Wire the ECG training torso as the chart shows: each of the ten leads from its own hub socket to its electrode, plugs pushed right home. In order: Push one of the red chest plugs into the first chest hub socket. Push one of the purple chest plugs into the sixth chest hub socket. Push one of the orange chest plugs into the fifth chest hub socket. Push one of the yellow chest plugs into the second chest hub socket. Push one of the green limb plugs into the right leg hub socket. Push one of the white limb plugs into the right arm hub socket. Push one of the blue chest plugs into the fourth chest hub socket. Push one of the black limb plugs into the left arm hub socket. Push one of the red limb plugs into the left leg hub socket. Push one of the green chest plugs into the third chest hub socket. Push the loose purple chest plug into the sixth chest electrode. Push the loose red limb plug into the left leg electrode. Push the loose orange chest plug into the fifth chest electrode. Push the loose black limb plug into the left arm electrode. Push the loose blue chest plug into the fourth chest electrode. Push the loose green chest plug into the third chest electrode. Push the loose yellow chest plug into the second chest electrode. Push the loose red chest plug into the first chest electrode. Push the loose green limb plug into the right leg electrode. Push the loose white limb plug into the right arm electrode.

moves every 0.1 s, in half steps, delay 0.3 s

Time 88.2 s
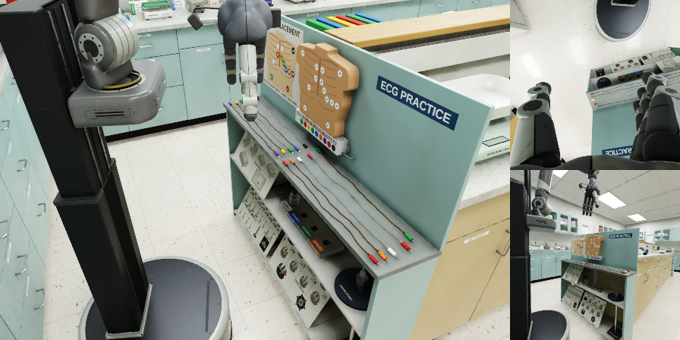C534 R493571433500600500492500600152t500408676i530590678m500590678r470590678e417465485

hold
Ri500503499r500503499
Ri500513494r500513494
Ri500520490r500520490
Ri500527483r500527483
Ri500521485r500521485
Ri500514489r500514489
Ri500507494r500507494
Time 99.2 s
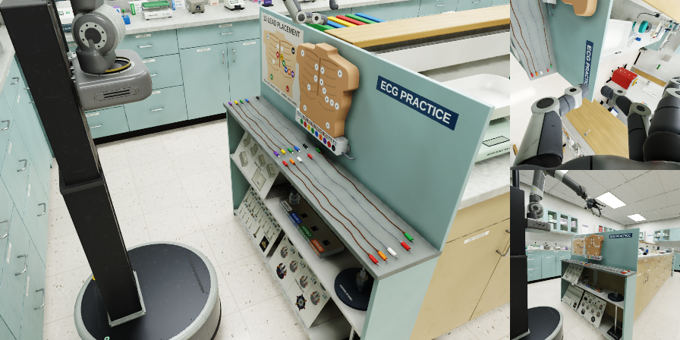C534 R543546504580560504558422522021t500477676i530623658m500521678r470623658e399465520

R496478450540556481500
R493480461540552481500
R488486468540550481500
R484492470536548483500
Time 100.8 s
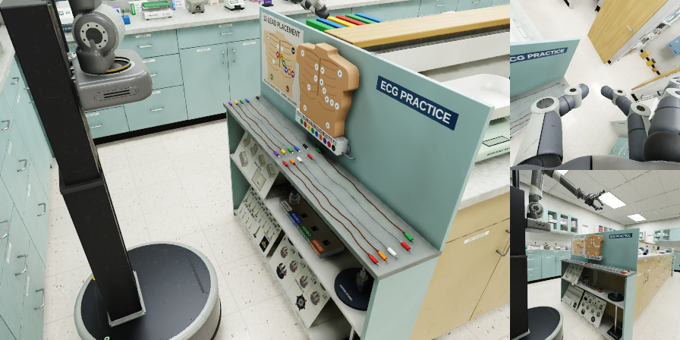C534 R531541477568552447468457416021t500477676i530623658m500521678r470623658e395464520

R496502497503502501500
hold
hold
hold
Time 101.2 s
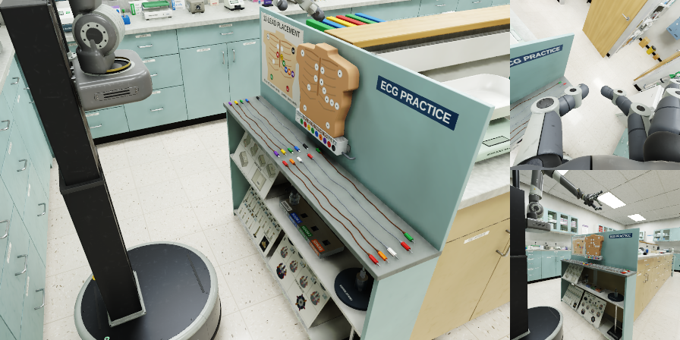C534 R529542476564554445461462416021t500477676i530623658m500521678r470623658e395464520

hold
R500502500
R500508500e500508500
R500516500e500518500
R500524500e500526500
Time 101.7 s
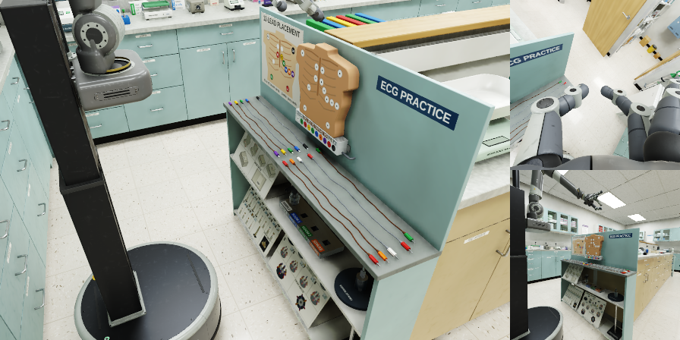C534 R529542476564554445461462416021t500477676i530623658m500521678r470623658e395464520

R500532500e500534500
R500542500e500540500
R500548500e503542501
R500552500e505540502
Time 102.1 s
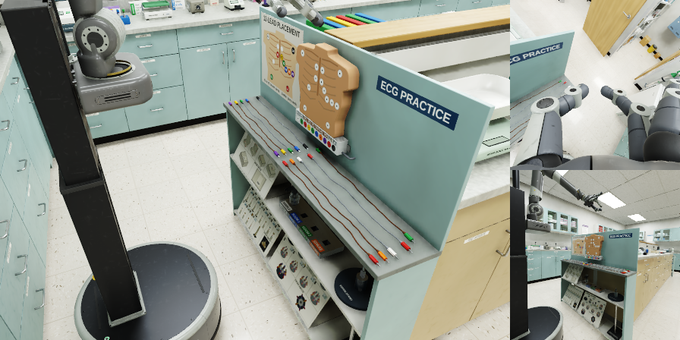C534 R529547476564554445461462416021t500477676i530623658m500521678r470623658e395470520

R500546500e503540501
R500538500e500540500
R498536501e499540498
R498536501e499540498
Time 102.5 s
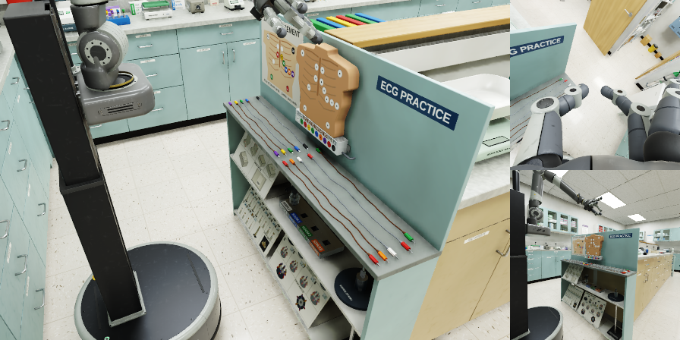C534 R529559476564554445461462416021t500477676i530623658m500521678r470623658e396479520

R501540502e500540500
R502538499e500540500
R500540500e500540500
R499538498e500540500
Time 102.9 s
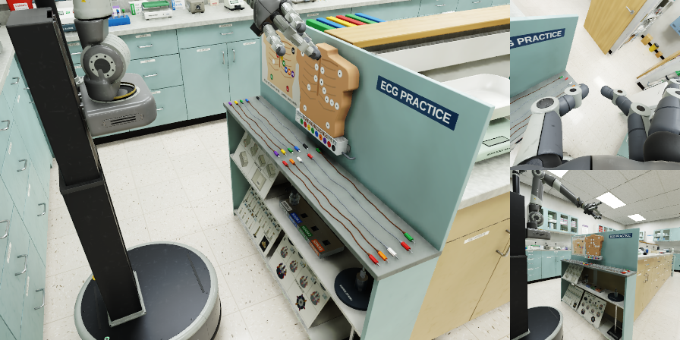C534 R529566476564554445461462416021t500477676i530623658m500521678r470623658e395488520

R499540498e501540502
R500540500e500540500
R500538500e500540500
R501538502e500540500
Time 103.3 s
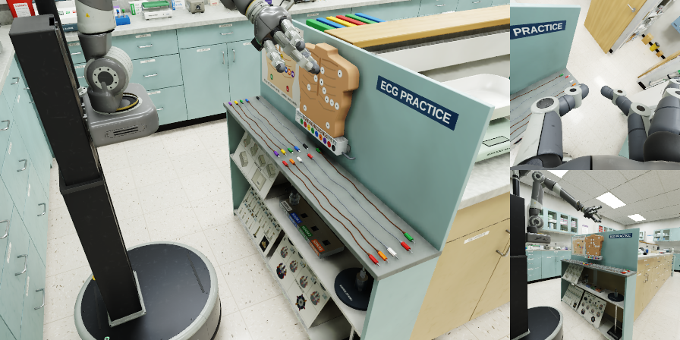C534 R529575476564554445461462416021t500477676i530623658m500521678r470623658e396497520

R499542498e500540500
R499542503e500540500
R500538500e500540500
R500538500e500540500
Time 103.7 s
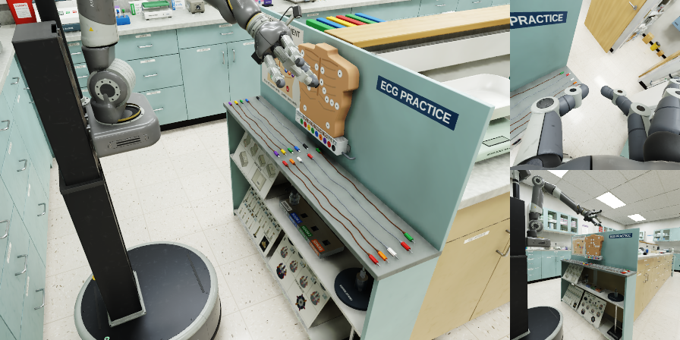C534 R529584476564554445461462416021t500477676i530623658m500521678r470623658e396506520

R499538498e500540500
R500538500e500540500
R500540500e500540500
R500542500e500540500
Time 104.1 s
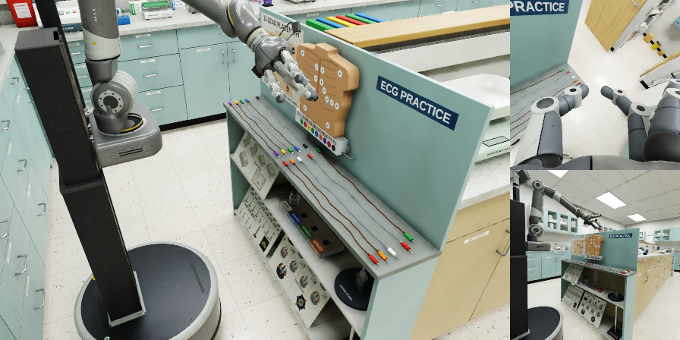C534 R529594476564554445461462416021t500477676i530623658m500521678r470623658e395514520

R500540500e500540500
R500534500e497540499
R500526500e493540499
R500516500e496528500
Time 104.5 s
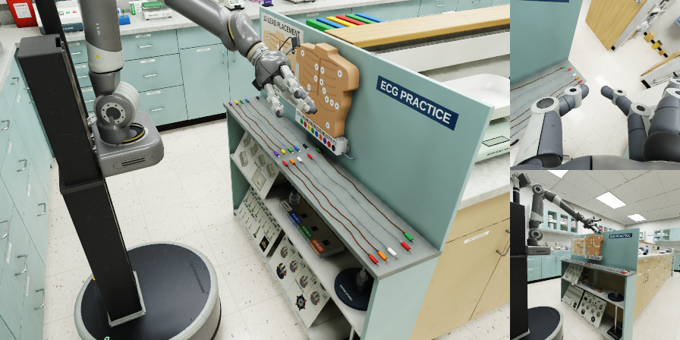C534 R529602476564554445461462416021t500477676i530623658m500521678r470623658e396523520

R500508500e500512500
hold
hold
hold
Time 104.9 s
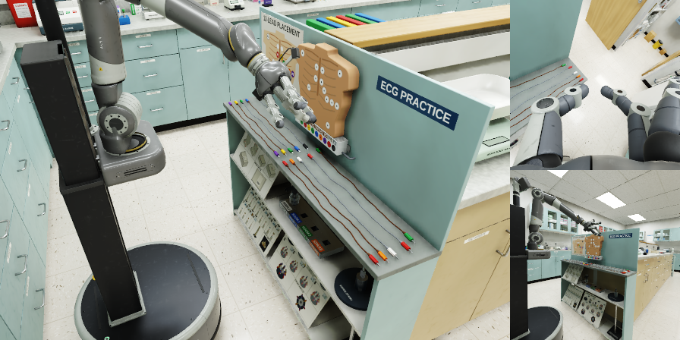C534 R529607476564554445461462416021t500477676i530623658m500521678r470623658e394529520

hold
R506518495501506497500
R512538489503512494500
R525560483505516493500
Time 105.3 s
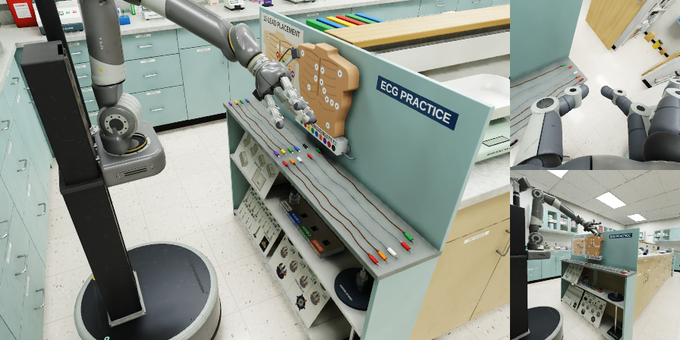C534 R529607476564554445461462416021t500477676i530623658m500521678r470623658e395529520

R531576477507522492500
R533588473508524489500
R536592474507526487500
R536592474507526487500
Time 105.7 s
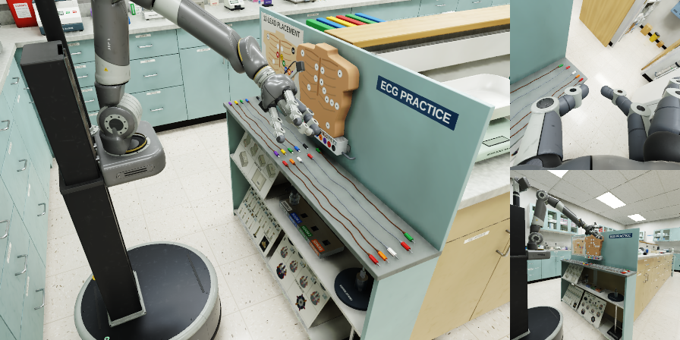C534 R533619472559553440449467421021t500477676i530623658m500521678r470623658e409531522

R540590477505524488500
R542590478505524488500
R547590482505522488500
R551590485504520491500
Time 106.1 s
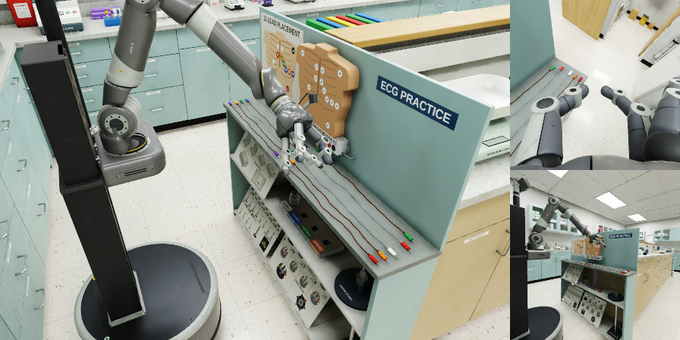C534 R542640466551552432431477431021t500477676i530623658m500521678r470623658e432539524

R551588485504520491500
R552586486503520489500
R552586486503520489500
R551584489503520489500
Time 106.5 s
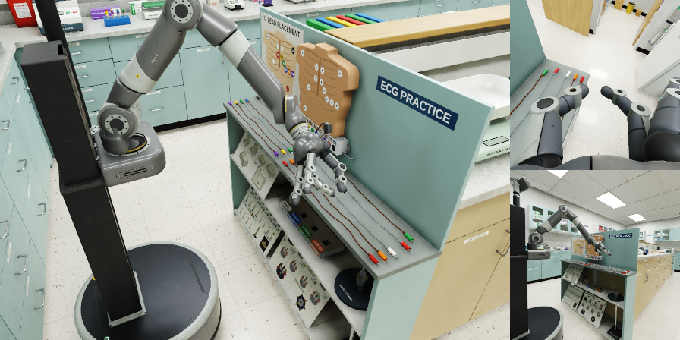C534 R552660462543551426419485443021t500477676i530623658m500521678r470623658e454555527

R546578489503518492500
R537560492502512495500
R524540494502508495500
R512518496
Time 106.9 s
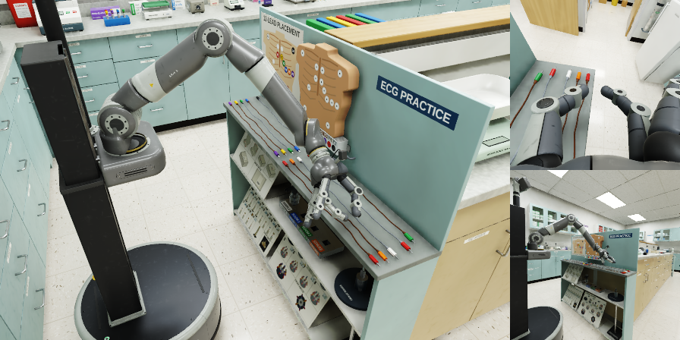C534 R563679459534550420410492457021t500477676i530623658m500521678r470623658e471574529

R504506500
hold
hold
hold
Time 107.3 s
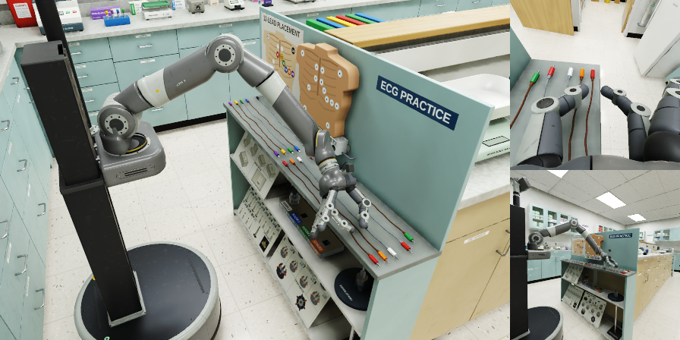C534 R567684458532550419408495460021t500477676i530623658m500521678r470623658e475581528

R507506483t500503499i500501499m500497499r500501499
R514512463t500506498i500499501m500491497r500499501
R523522440t500503499i500501499m500496499r500501499
R529526431502498499500t500505499i500499501m500493498r500499501
R526530437t500498501i500503497m500504502r500503498
